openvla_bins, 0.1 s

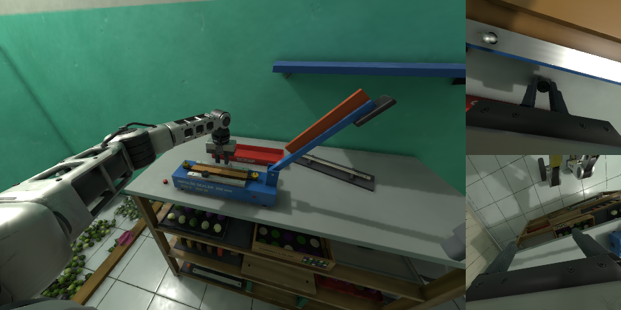R 337 130 177, 0 83 56, -93 -21 31, 110. L -45 48 659, 0 83 55, -98 -12 18, 23. Base. Camera 427, 0 -83 -56

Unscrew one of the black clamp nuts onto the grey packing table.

128 128 128 128 128 128 255 128 129 129 128 131 130 0 128 128 128
